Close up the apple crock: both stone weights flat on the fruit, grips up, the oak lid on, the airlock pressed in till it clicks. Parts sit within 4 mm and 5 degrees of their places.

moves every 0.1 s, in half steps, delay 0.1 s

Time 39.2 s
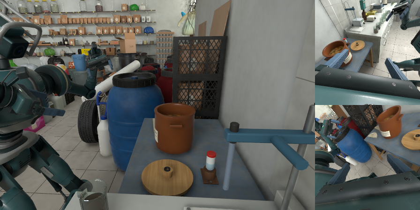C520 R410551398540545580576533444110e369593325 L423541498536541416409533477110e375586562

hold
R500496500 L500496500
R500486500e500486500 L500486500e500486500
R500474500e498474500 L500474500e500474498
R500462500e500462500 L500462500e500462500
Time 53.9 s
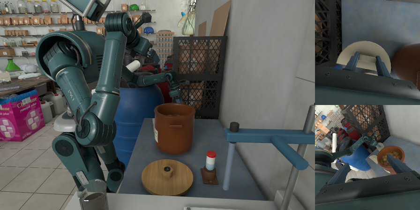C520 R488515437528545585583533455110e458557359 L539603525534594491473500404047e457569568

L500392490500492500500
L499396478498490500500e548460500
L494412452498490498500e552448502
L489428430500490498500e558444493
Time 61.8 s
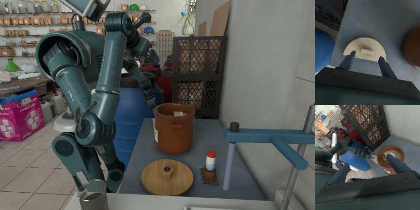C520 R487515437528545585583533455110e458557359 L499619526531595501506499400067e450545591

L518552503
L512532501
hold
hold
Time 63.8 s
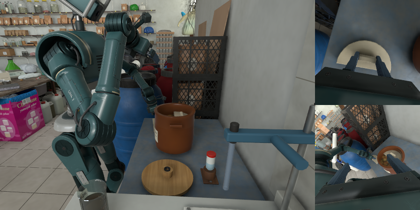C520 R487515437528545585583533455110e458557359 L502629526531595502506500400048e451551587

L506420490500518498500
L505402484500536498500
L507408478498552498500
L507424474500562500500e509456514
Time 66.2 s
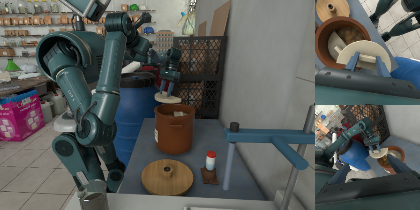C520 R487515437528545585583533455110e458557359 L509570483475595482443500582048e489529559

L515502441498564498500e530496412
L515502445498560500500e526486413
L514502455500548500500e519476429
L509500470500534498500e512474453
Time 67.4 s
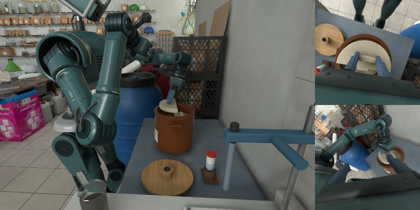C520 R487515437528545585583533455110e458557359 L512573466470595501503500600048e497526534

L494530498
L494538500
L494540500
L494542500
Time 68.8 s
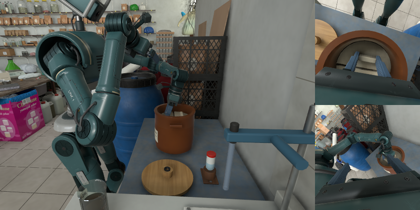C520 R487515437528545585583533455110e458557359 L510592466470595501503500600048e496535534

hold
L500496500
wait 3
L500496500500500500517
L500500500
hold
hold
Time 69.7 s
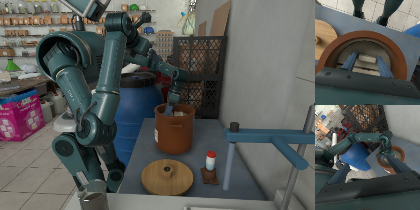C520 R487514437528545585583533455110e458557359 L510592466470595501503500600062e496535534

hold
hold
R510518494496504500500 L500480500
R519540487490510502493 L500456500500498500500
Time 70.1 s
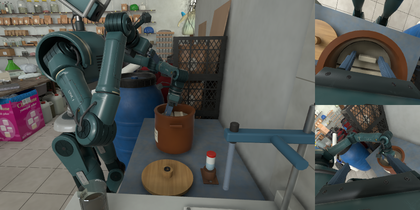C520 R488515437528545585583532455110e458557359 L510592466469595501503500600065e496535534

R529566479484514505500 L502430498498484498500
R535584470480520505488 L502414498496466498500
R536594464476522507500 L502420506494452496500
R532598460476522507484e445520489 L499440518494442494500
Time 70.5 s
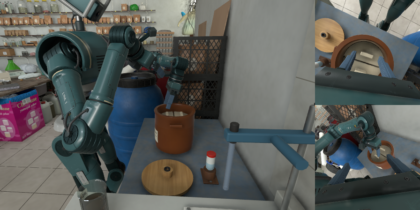C520 R494530432536556574576529441104e450560356 L511576466472596494486502599065e496529537

R526600459476524509500e443520491 L498466538494438494500
R520600457476524509495 L499482556496436492500
R514596455477524511500 L497494566498438492500
R510598453479524511495 L497498572498438492500
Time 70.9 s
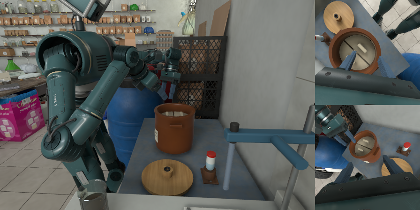C520 R500552423543570557562522425087e437564354 L510569475484596479443508582065e492526554

R506598452479522511500 L498500576498436492500
R502598452479522513495 L498500576500438492500
R498596452481524513500e456508502 L498500578502438492500
R498596452481524513495e462510506 L498500578502438492500
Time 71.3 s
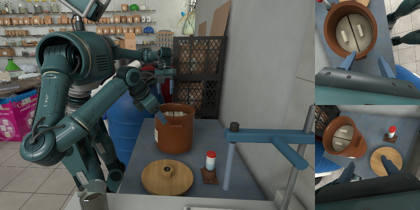C520 R501574412544582537547514413077e426565352 L510569492502597474413514547065e481526573

R498598454481522515500e472510507 L498500578504438492500
R500598456481522517496 L498502580506438492500
R502594460483522517500 L496502580506438494500
R504592466483522515500 L496500582506438494500
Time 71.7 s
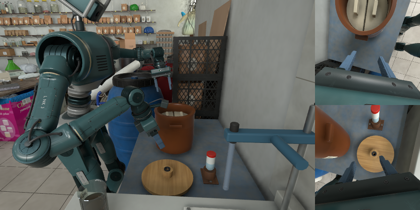C520 R501595403539590518530506405068e419568353 L509569509519596482402520502065e468524586

R505572478487518513500 L496500582508440494500
R506548490492512508500 L496500576508442496500
R504524496496506504500 L495500560506454496500
R502508500498502502497 L496500542504468498500
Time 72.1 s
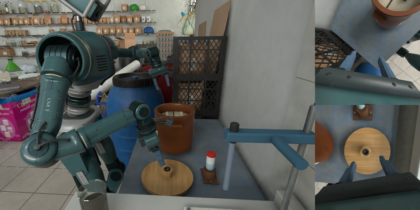C520 R502610398532594506518500402068e420571357 L509569526528596497411525461065e457522593

L497500522502484500500
hold
L500500500502500500500
hold
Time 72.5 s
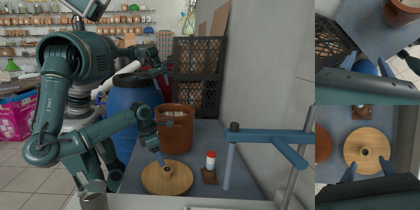C520 R502610398532595506518500402065e421572358 L508569530529596501416526452065e454522595

hold
hold
R506512502
R514528505
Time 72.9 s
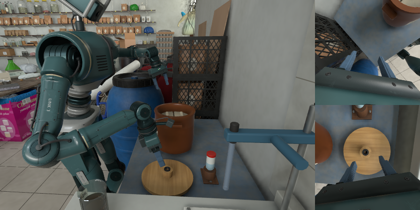C520 R502610398532595506518500402065e421572358 L508569530529596502416527452065e454522595

R522546509
R527558511500500498500
R525556511
R518548507
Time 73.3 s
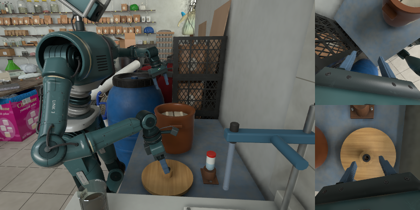C520 R507619400532595506518500402065e423575361 L508569530529596502416527452065e454522595

R514538503
R508528502e501512516
R504514502
hold
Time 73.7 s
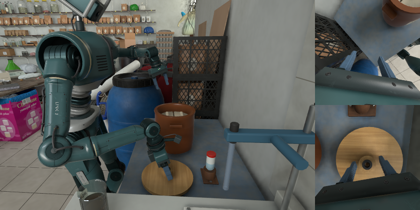C520 R510628401532594506518500402065e424578365 L508569530529596502416527452065e454522595

hold
R500500498500500500460
R500500498500500500460
R500500500500500500460
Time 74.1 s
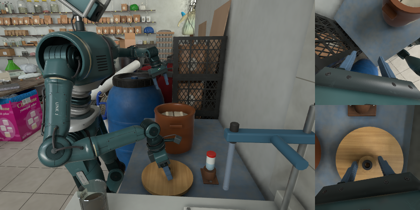C520 R510628401533594506518500402060e424578366 L508569530529596502416527452065e454522595

R500500500500500500460
R500500500500500500460
R500500500500500500490
R500500500500500500490
R500500500500500500490
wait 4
R502480500
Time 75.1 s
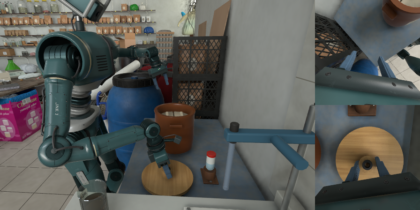C520 R510628401533594506518500402044e424578366 L508569530529596502416527452065e454522595

R502456500
R504424502
R500402506 L500500502
R502394510
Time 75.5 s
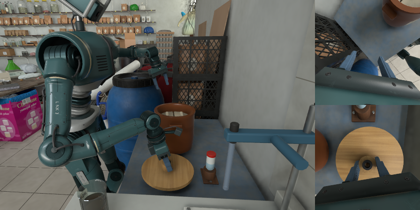C520 R510620401532594506518500402044e426577364 L508569530529596502416526452065e454522595

R505394512
R505394512e549478488
R503394514e557456471
R503394518e566438463
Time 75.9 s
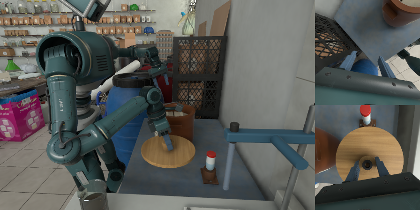C520 R511594404532594506518500402044e434573361 L508569530529596502416527452065e454522595

R505396524e573432469
R508406542e581436486
R513422561e588442506
R516446579e589452526
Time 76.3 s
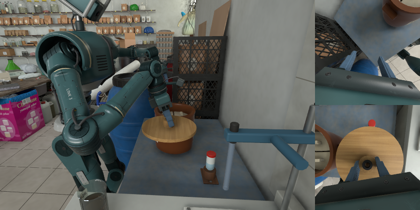C520 R512574411532594506518500402044e450559356 L508569530529596502416527452065e454522595

R518468593e586458540
R517488601e580460548
R517500601e572460549
R517504601e569456555
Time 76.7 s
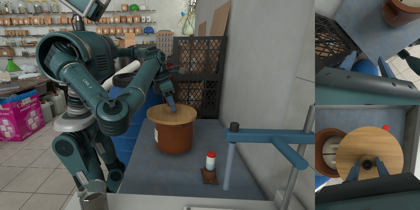C520 R515569428532595505518500402044e469550364 L508569530529596502416527452065e454522595

R519504595e559464559
R514502575e541484554
R508500552e524498543
R503498526e511502521
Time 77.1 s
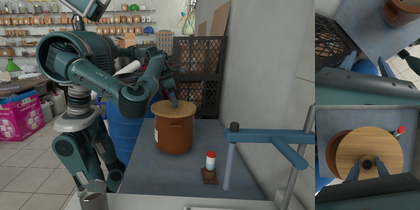C520 R519570449532595506518500402044e482543376 L508570531529596502416527452065e454522595

Re504500506
hold
hold
R503500518
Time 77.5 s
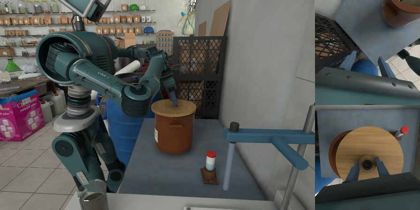C520 R519570451532594506518500402044e483543379 L508569530529596502416526452065e454522595

R508502540
R509504556
R509506558
R506510546
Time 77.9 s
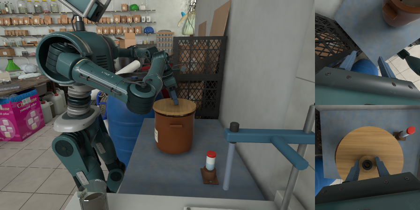C520 R521572460532595506518500402044e486543386 L508569531529596502416527452065e454522595

R504516534
R501520518
R500518506
R500516498
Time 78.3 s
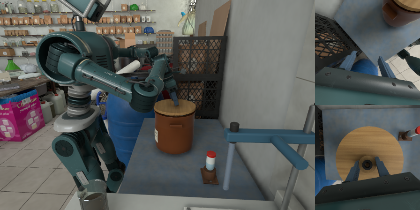C520 R522576466532594506518500402044e488544393 L508569531529596502416527452065e454522595

R500512498
R500506500
hold
hold
R500498500
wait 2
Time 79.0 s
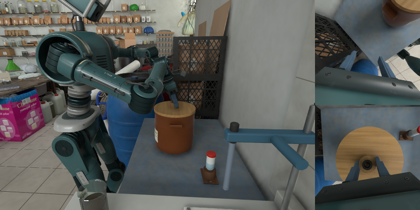C520 R522578466532594506518500402044e487546392 L508569531529596502416527452065e454522595

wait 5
R500500500500500500517
hold
hold
hold
hold
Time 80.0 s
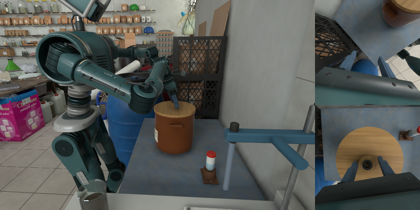C520 R522578466532594506518500402061e487546392 L508569531529596502416527452065e454522595

hold
R500484500
R500466498
R506456490
R511458473e507466478
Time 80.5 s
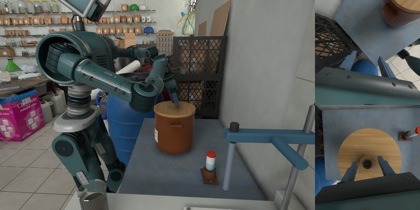C520 R522574466532594506518500402061e488544392 L508569531529596502416527452065e454522595

R522474449
R531492428500498498500
R538500416
R540500410500498498497
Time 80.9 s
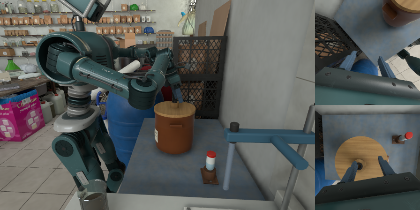C520 R527569456533594506519500402061e487539384 L508570531529596501416526452065e454522595

R542502408500498500497
R542506410
R540514410500500498500
R538524412
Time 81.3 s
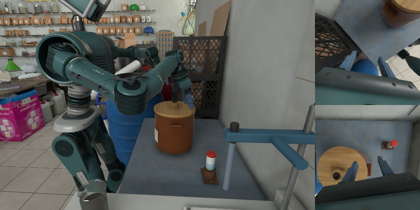C520 R536569436533594507520500402058e480538370 L508569530529596501416527452065e454522595

R538536414502498498500
R536546420
R533558426
R533566434500500498500
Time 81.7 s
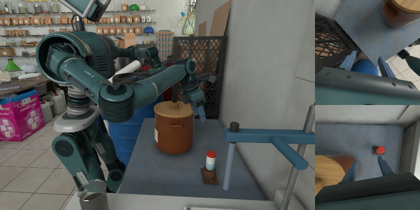C520 R544577417534594508521501402058e472539361 L508569530529596501416527452065e454522595

R531572444
R530574459500498498500
R525562475
R518542491
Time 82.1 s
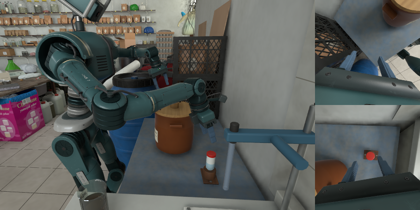C520 R551592405535593508522500402058e469543359 L508569530529596502416527452065e454522595

R510522500
hold
hold
hold
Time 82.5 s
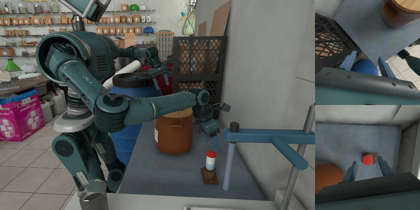C520 R553598404535593508522500402058e469545361 L508569531529596502416527452065e454522595

R502522502
R506546504
R508566504
R508570504500500498500
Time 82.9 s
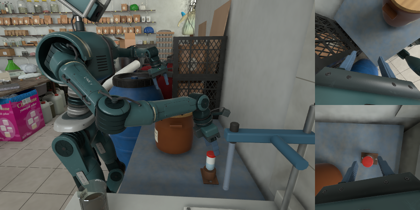C520 R554604404535593508522500402058e469547362 L508569530529596502416527452065e454522595

R506560504
R506544504
R504522502
hold
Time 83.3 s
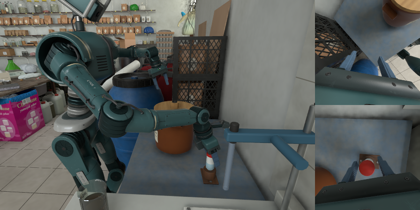C520 R556616405536593508522500402058e470552366 L508569530529596502416527452065e454522595

hold
R500500498500500500460
R500500498500500500460
R500500500500500500460
R500500500500500500460
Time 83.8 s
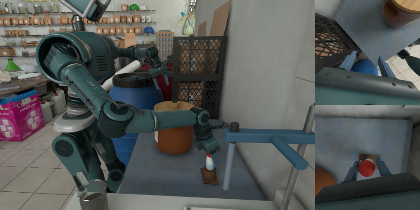C520 R556616405536593508522500402045e470552366 L508569530529596502416527452065e454522595

R500500500500500500460
hold
hold
hold
R500480500
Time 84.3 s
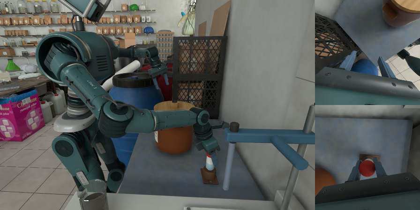C520 R556616405536593508522500402035e470552366 L508569531529596502416527452065e454522595

R500460500
R500442502
R496434506
R487424521
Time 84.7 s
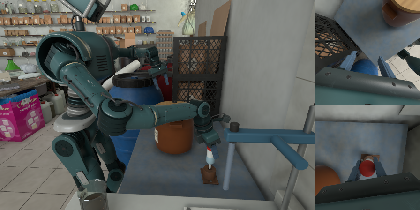C520 R555607405536593508522500402035e470550364 L508569530529596502416527452065e454522595

R478420537
R472416547
R468418550
R467418554
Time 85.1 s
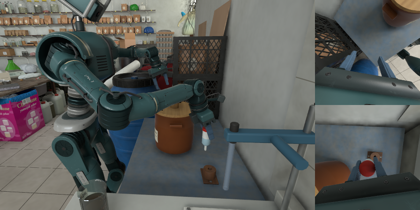C520 R550589413537593508522500402035e471544362 L508569531529596502416527452065e454522595

R465422556
R465424560
R463428560
R461430564
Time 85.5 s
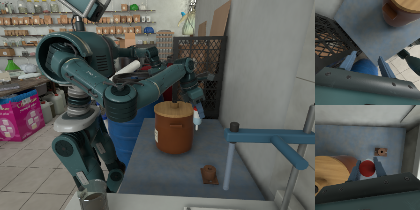C520 R543572426536593508522500402035e475540364 L508569530529596502416527452065e454522595

R459436566
R457440570
R453444572
R452452576e534464544
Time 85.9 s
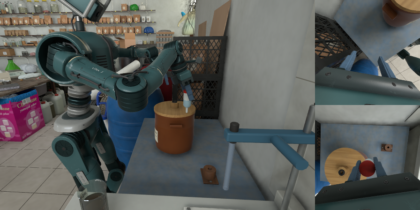C520 R533559440536593508522500402035e482535371 L508569530529596502416527452065e454522595

R452460580e534442542
R450472580e532438549
R450482576e526444547
R461490562500500500500e520464545
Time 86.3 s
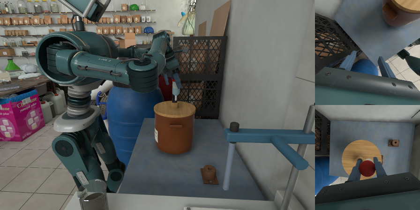C520 R522551458536593508522500402035e489525381 L508570531529596502416526452065e454522595

R474496541e512484533
R487500521
hold
hold
